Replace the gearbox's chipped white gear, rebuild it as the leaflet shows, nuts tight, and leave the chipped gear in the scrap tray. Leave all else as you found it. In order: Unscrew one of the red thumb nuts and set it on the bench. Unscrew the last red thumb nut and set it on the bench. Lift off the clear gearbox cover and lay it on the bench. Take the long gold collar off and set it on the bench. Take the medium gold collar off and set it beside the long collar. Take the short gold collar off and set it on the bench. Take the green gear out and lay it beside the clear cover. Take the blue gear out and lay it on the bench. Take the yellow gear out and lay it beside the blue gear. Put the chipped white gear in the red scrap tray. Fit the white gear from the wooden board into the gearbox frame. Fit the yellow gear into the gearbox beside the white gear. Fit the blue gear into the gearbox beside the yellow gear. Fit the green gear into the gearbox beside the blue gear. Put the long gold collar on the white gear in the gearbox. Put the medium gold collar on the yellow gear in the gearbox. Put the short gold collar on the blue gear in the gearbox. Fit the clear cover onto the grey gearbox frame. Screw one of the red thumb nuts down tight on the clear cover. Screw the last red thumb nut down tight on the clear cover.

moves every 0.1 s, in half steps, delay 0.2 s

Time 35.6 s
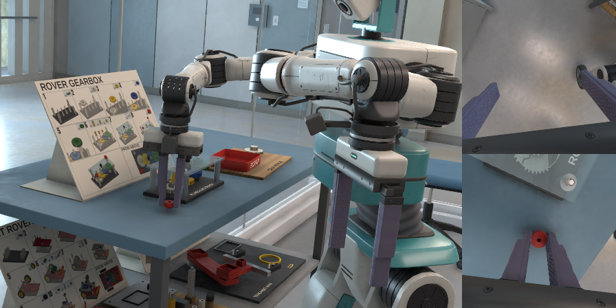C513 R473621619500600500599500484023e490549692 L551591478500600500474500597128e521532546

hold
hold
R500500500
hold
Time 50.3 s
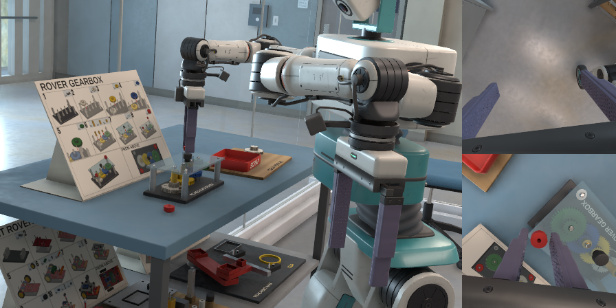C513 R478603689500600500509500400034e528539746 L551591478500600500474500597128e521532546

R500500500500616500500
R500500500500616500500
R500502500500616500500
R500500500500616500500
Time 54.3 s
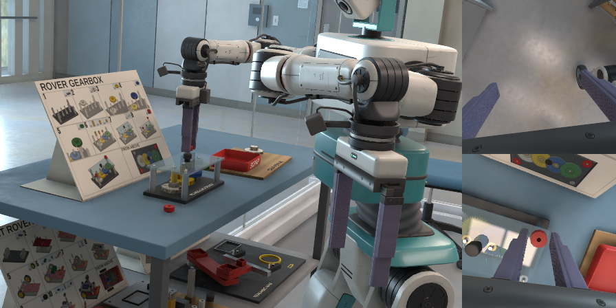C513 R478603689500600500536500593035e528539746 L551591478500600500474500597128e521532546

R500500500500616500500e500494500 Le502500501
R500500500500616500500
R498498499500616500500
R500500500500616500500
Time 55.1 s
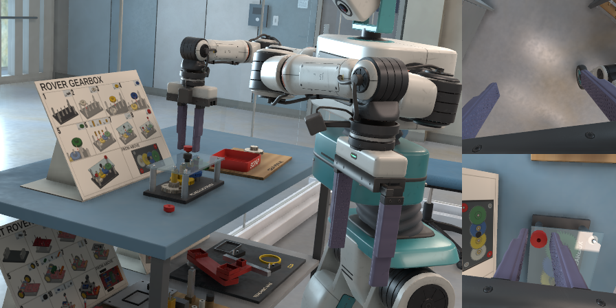C513 R478603689500600500583500444035e528539746 L551591478500600500474500597128e521531546

R500500500500616500500e503496504
R500500500500616500500 Le499506502
R500500500500616500500e501498503
R500500500500616500500
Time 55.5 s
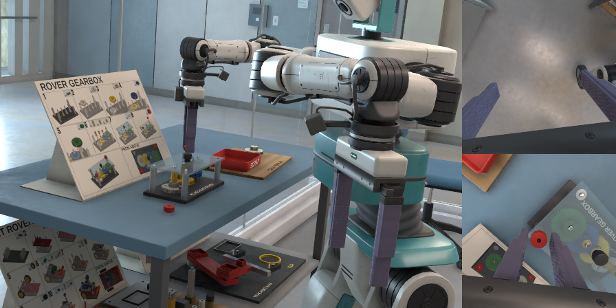C513 R478603689500600500509500400035e528539746 L551591478500600500474500597128e521531546

R500500500502616501500
R500502500500618500500
R500500500500618500500
R500500500500616500500
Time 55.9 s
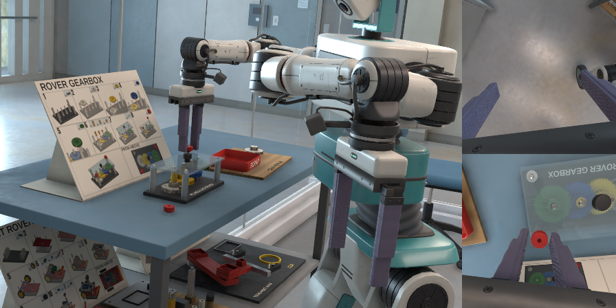C513 R478603689500600500428500431035e528539746 L551591478500600500474500597128e521532546

R500500500500610500466
R500500500500584500500e499494502
R500500500500552500500
R500500500500526500500
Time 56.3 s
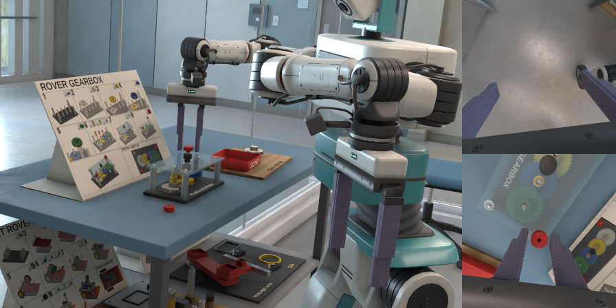C513 R478603689500600500400500508035e528540746 L551591478500600500474500597128e521532546

hold
hold
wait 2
R500500500500450500500
R500500500500400500500
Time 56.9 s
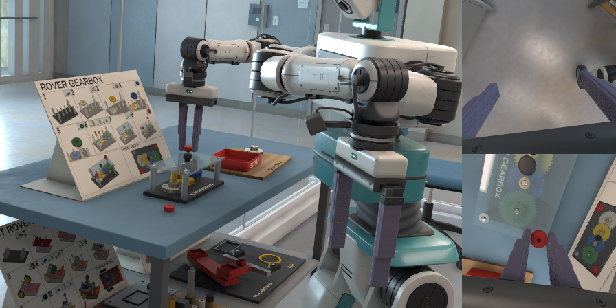C513 R478603689500600500403500525025e528539746 L551591478500600500474500597128e521531546

R500500500500384500500
R500500500500384500500
R500500500500384500500
R502500501500384500500
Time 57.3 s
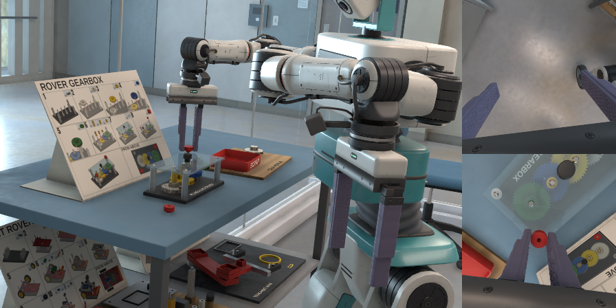C513 R478603689500600500406500466025e528539746 L551591478500600500474500597128e521531546

R502500501500384500500
R502500501500384500500e500494500 Le502500501
R502500501500384500500
R502498501500384500500
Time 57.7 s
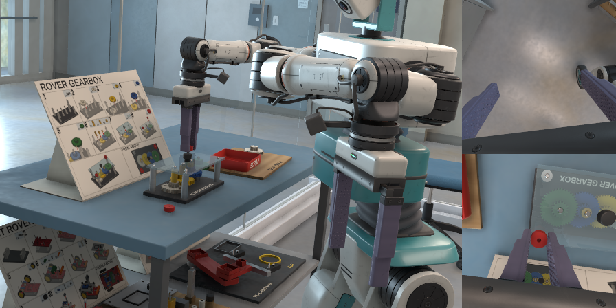C513 R478603689500600500467500406025e528540746 L551591478500600500474500597128e521531546

R502500501502382501500
R502500501502382501500
R502500501500384500500
R502500501500384500500
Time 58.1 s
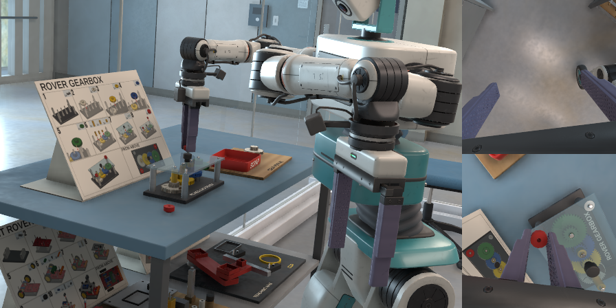C513 R478603689500600500553500415025e528539746 L551591478500600500474500597128e521531546

R502500501500384500500
R502500501500384500500e499496502
R502500501500384500500 Le499506502
R500500500500384500500e501498503
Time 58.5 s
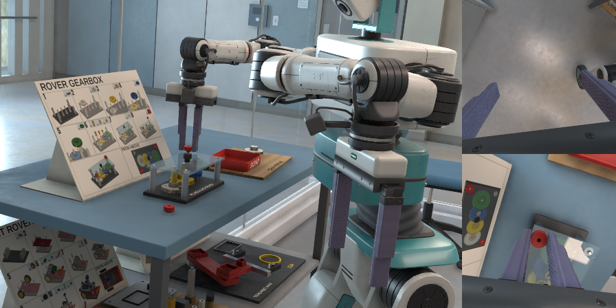C513 R478603689500600500599500488025e528540746 L551591478500600500474500597128e521531546

R500500500500382500500
R500500500499382502500
R500500500500384500500
R500500500500384500500
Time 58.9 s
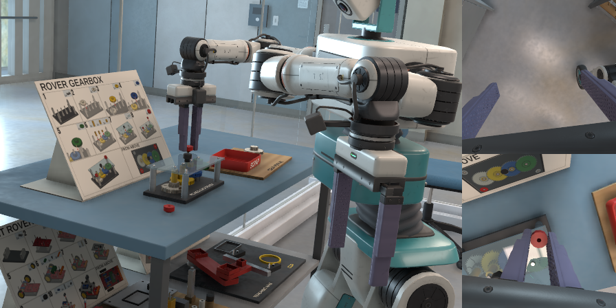C513 R478603689500600500572500570025e528539746 L551591478500600500474500597128e521532546

R500500500499384502500
R500500500500388500510
R500500500500416500500
R500500500499456502500
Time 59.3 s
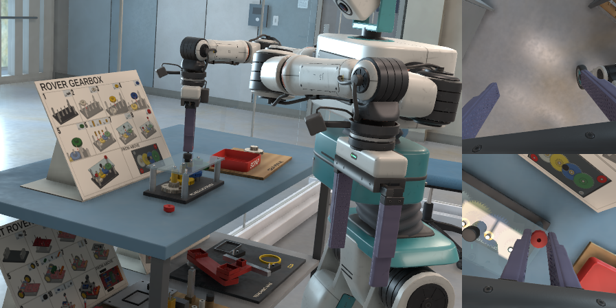C513 R478603689500600500491500600025e528540746 L551591478500600500474500597128e521532546

R500500500500522500500e504492502 Le501500498
R500498500500582500500
R500498500500610500500
R500500500500614500500
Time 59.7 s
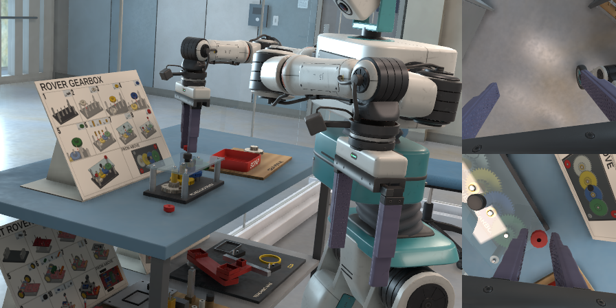C513 R478603689500600500462500592035e528539746 L551591478500600500474500597128e521532546

R500500500500614500500
R500500500500614500500
R500500500500612500500
R500500500500612500500
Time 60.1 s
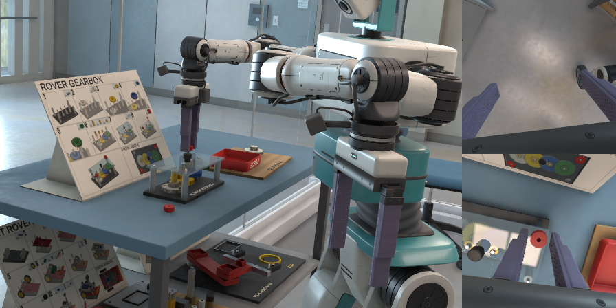C513 R478603689500600500545500590035e528539746 L551591478500600500474500597128e521532546

R500500500499614502500
R500500500499614502500e504494502 Le502500501
R500500500498614499500
R500500500498614499500
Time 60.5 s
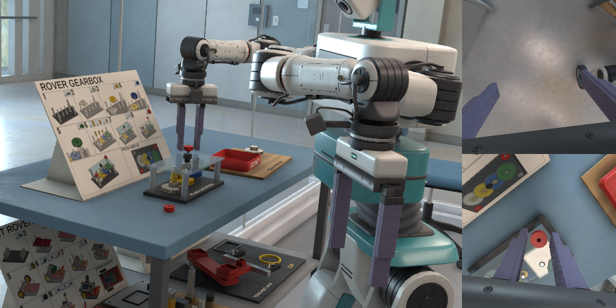C513 R478603689500600500597500524035e528540746 L551591478500600500474500597128e521532546

R500502500500612500500
R500500500500612500500
R500500500500612500500
R500500500500614500500
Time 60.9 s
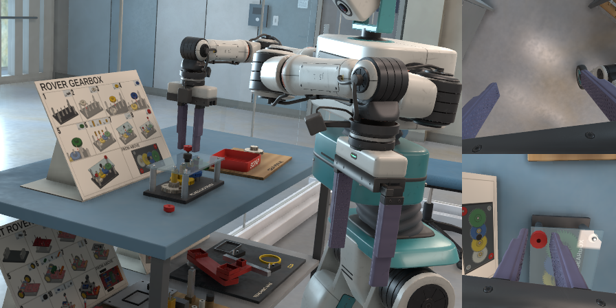C513 R478603689500600500581500441035e528539746 L551591478500600500474500597128e521532546

R500500500500614500500
R500500500500612500500e499496502
R500500500500612500500
R500500500500614500500
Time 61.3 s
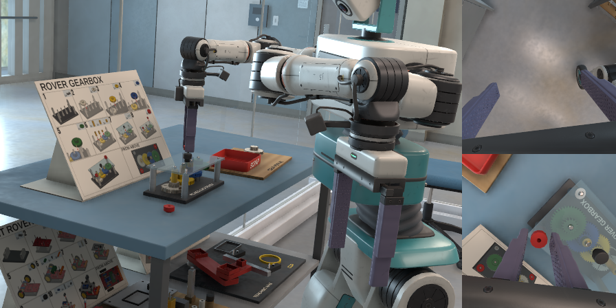C513 R478603689500600500507500400035e528540746 L551591478500600500474500597128e521532546

R500500500500614500500
R500500500500614500500
R500500500500612500500
R500500500500608500465
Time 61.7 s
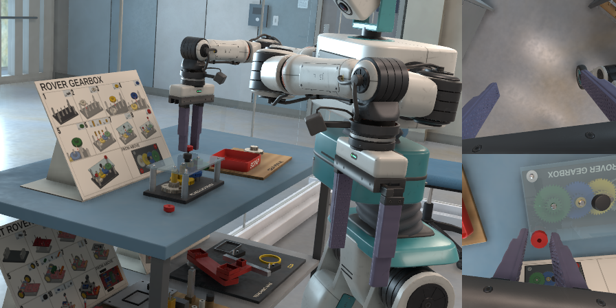C513 R478603689500600500428500430035e528539746 L551591478500600500474500597128e521531546

R500500500500582500500e496494500
R500500500501544498500
R500500500500480500500
R500500500500420500500
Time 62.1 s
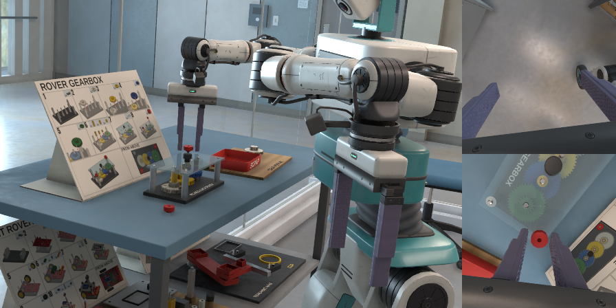C513 R478603689500600500400500499035e528539746 L551591478500600500474500597128e521531546

R500500500500396500500
R500500500500392500500
R500500500500392500500
R502500501500390500500
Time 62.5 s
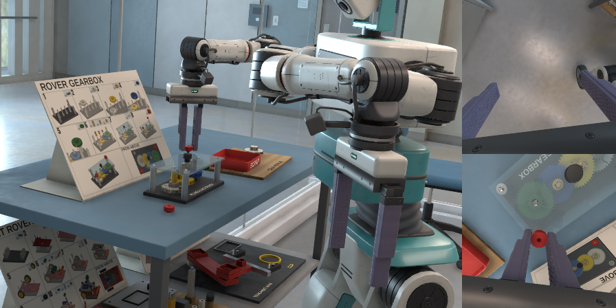C513 R478603689500600500410500457023e528539746 L551591478500600500474500597128e521531546

R502500501500390500500
R502500501500392500500
R502500501500392500500e500494500 Le502500501
R502500501500392500500
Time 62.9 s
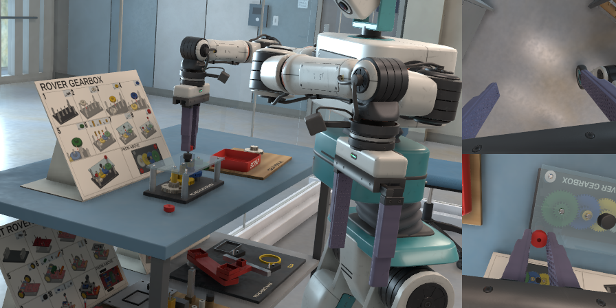C513 R478603689500600500472500404023e528539746 L551591478500600500474500597128e521531546

R502500501500392500500
R502500501500390500500
R502500501500390500500
R502500501500392500500
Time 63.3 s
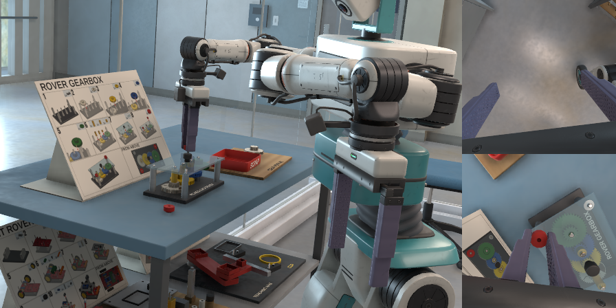C513 R478603689500600500551500414023e528539746 L551591478500600500474500597128e521531546

R502500501500392500500
R502500501500392500500
R502500501500392500500
R502500501500390500500e499496502
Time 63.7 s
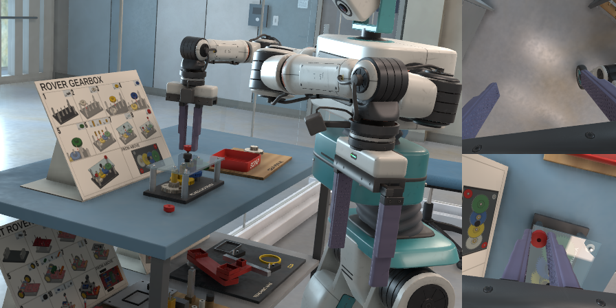C513 R478603689500600500598500481023e528539746 L551591478500600500474500597128e521531546

R502500501500390500500 Le499510497
R500500500500392500500
R500500500500392500500
R500500500500390500500
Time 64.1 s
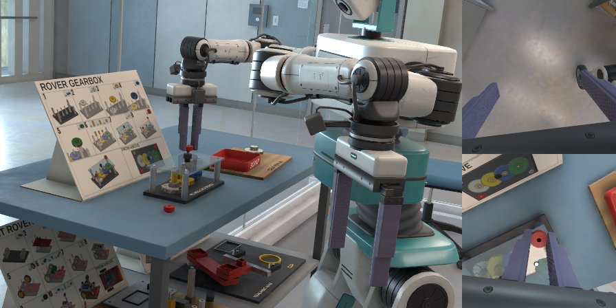C513 R478603689500600500580500560023e528539746 L551591478500600500474500597128e521532546

R499500502500390500500
R500498500500390500500
R500496500502396501500
R500496500502410501500
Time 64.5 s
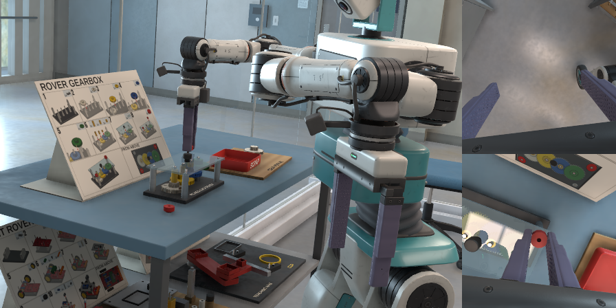C513 R478603689500600500509500600023e528539746 L551591478500600500474500597128e521533546

R500498500500446500500
hold
hold
hold
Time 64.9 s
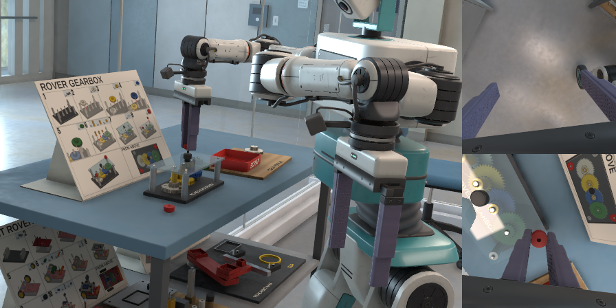C513 R478602689500600500448500586023e528539746 L551591478500600500474500597128e521532546

R500494500
R500484500500504500500
R500462504500522500500
R502448510500544500500
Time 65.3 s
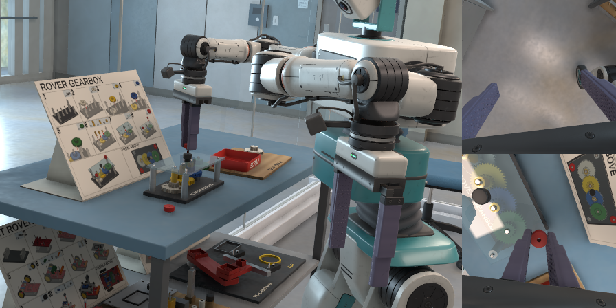C513 R478601689500600500448500585023e528539746 L551591478500600500474500597128e521532546

R503462515500572500500
R503486520500594500500
R504500522500604500500
R504502522498606499500
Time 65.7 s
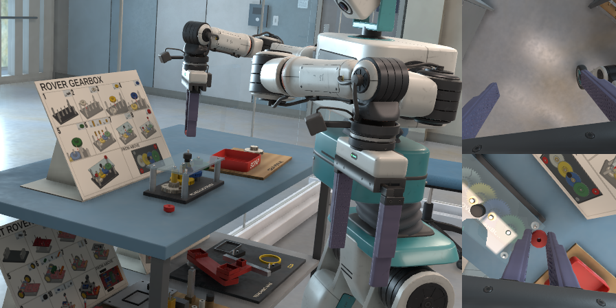C513 R479593692499600500488500599023e529538746 L551591478500600500474500597128e521532546

R504500522498604499500
R504500522500604500500
R504500522500606500500
R504500522500604500500
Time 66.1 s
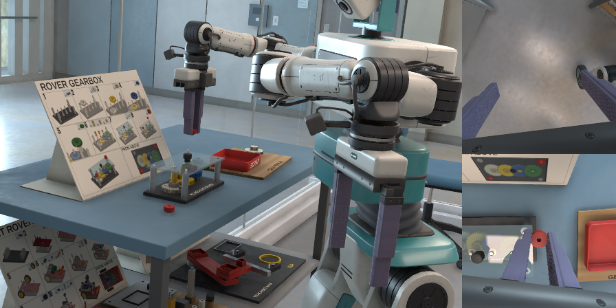C513 R480593697500600500563500577023e533538748 L551591478500600500474500597128e521532546

R504500522500604500500
R504500522500606500500
R504504522500606500500
R505512521500604500500
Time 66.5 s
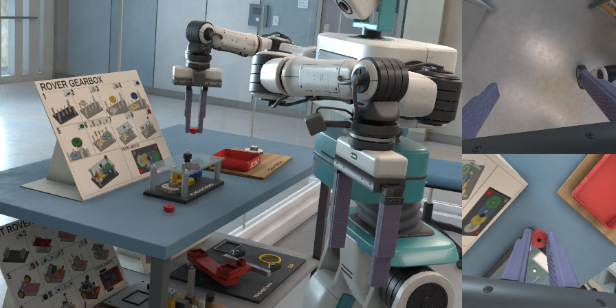C513 R481593702500600500600500508023e537538750 L551591478500600500474500597128e521532546

R505538521500596500500
R504566518500584500500
R501588512500554500500e512508504
R500594504499524502500e504510502
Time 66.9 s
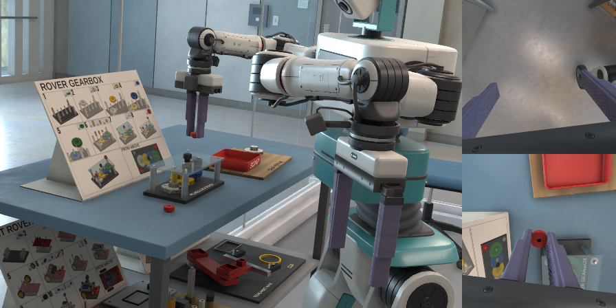C513 R482599706500600500577500437023e541537751 L551591478500600500474500597128e521532546

R500580500499508502500
R500560500
R500542500
R500528500500500500511
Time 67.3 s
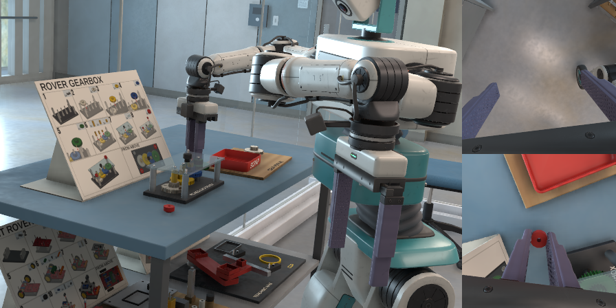C513 R482618707500600500564500423023e542539752 L551591478500600500474500597128e521533546

R500514500
hold
hold
hold
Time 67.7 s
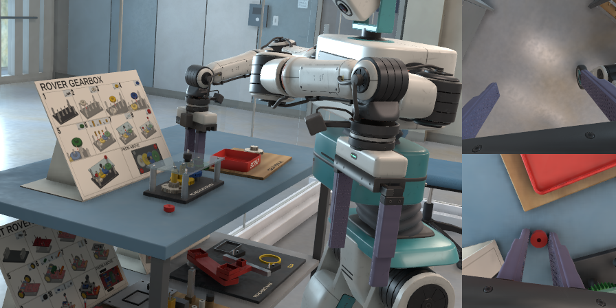C513 R482623708500600500564500423034e541540751 L551591478500600500474500597128e521533546

hold
R500482500
R498460499
R500432496500494500500
R499412488500484500500
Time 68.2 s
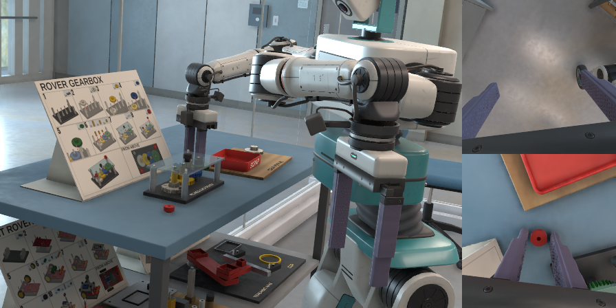C513 R482620708500600500564500423034e541540751 L551591478500600500474500597128e521533546

R499408472500464500500
R498414452501440498500
R497436433503416499500
R494460420501400498500
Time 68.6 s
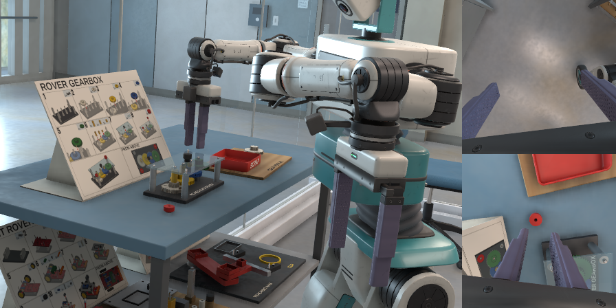C513 R482602703499600499578500438034e541539751 L551591478500600500474500597128e521533546

R493482418501394498500
R493494418500394500500e433506463
R496500417500394500500
R496500417498394499500
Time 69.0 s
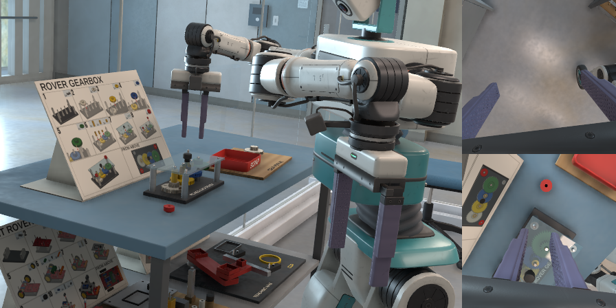C513 R480594686500600500600500509034e527541745 L551591478500600500474500597128e521533546

R495504423498398499500
R495508432500410500500
R498516456500436500500
R499522481500460500500
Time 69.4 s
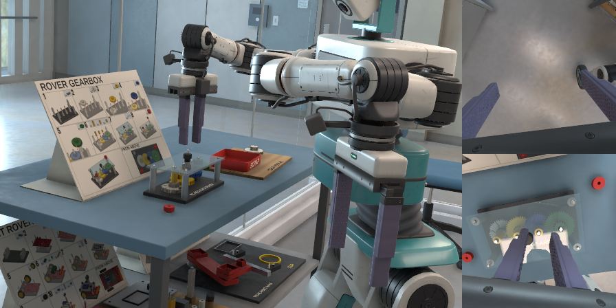C513 R480594668500600500563500577034e513543735 L551591478500600500474500597128e521533546

R498514495499482502500
R500504500
R500500500498500499500
R500500500
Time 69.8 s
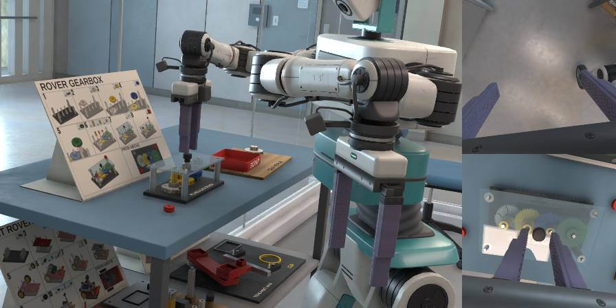C513 R479598664500600500541500591034e509545731 L551591478500600500474500597128e521533546

hold
R500502500
R500514500
R500526500
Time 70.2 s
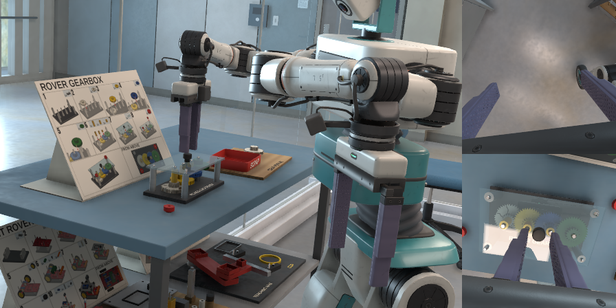C513 R479598664500600500541500591034e509545731 L551591478500600500474500597128e521533546

R500528500
R500524500
R500514500
hold
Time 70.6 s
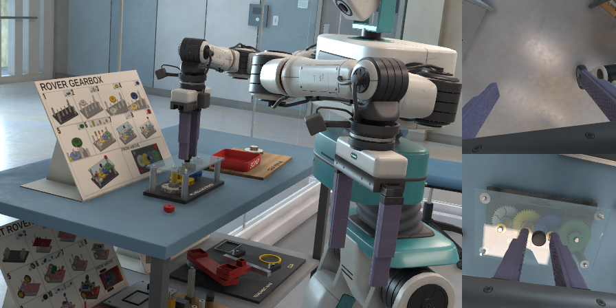C513 R479603664500600500541500591034e510547732 L551591478500600500474500597128e521533546

hold
R500500500500500500466
hold
hold
hold
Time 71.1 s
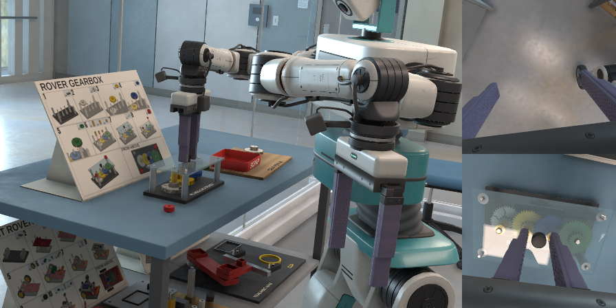C513 R479604664500600500541500591034e510547732 L551591478500600500474500597128e521533546

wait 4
R500492500
R500482500
R500466500
R501454503500504500500
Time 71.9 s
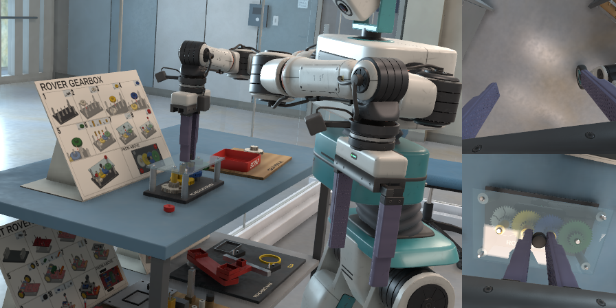C513 R479603664500600500541500591021e510547732 L551591478500600500474500597128e521533546

R505450525500522500500
R511456553500544500500e534474534
R515476580500568500500
R519496598500584500500
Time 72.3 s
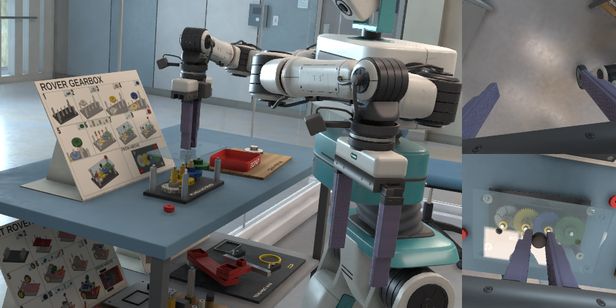C513 R480594666500600500548500588021e511544733 L551591478500600500474500597128e521533546

R522506606500590500500
R521506608501592498500
R521506608501592498500
R519506607500592500500
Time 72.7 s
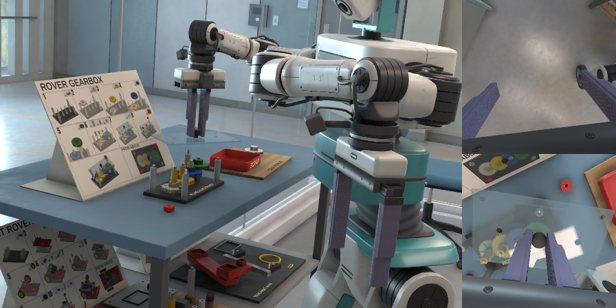C513 R483592687499600499589501545021e528540746 L551591478500600500474500597128e521533546

R520506605500592500500
R519504607503592499500e577490517
R511504609503594499500
R498504607500594500500
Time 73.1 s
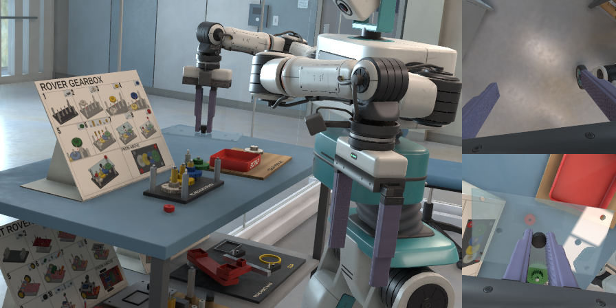C513 R488594710500600499597500475021e549536754 L551591478500600500474500597128e521533546

R486504605500596500500
R470502601502596501500
R452502597503594499500
R438502589503590499500
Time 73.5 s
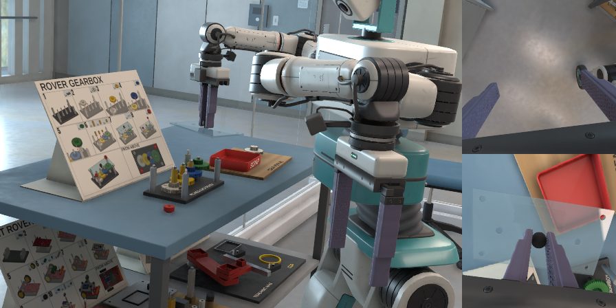C513 R487595734500600499555499417021e560534755 L551591478500600500474500597128e521533546

R428502582502584501500
R423502575504580502500
R423518570504576502500
R427540561502568501500
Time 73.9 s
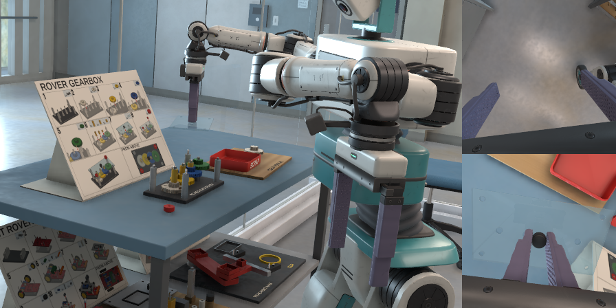C513 R475595755501600498488499401021e549536754 L551591478500600500474500597128e521533546

R446570544502548501500
R466588527504528500500
R483584511504514502500
R491570500
